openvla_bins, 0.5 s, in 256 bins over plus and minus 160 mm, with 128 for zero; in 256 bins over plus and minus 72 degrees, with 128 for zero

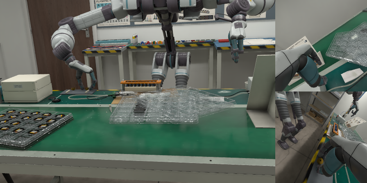R -304 -29 1695, 6 96 27, 98 -1 -19, 33, tips 21 32 153, 34 84 155, 9 85 154. L 453 -158 1318, 6 96 26, 18 -27 95, 30, tips 22 -23 153, 22 -93 155, 9 -54 92. Base. Camera 441, -6 -96 -27

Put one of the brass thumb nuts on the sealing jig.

129 130 128 128 128 128 52 128 131 128 128 124 128 128 125 128 128 128 128 128 128 128 64 128 128 128 128 128 128 128 128 128 128 128 128
